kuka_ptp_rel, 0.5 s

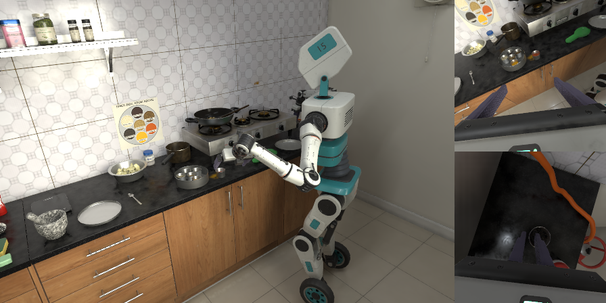R joints 79 69 -88 42 -82 66 -16, 503 -690 48, 27 -6 -96, -21 -98 0, 23. L joints -35 56 75 101 105 -97 129, 333 528 232, 60 -42 -68, -63 -78 -8, 128. Torso joints 371. Base. Camera -393 1574 849, 53 -75 -40, -83 -55 -6

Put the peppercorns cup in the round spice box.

R: PTP_REL {A1 -1.03, A2 -1.24, A3 0.12, A4 -2.01, A5 0.78, A6 -0.74, A7 -1.01}
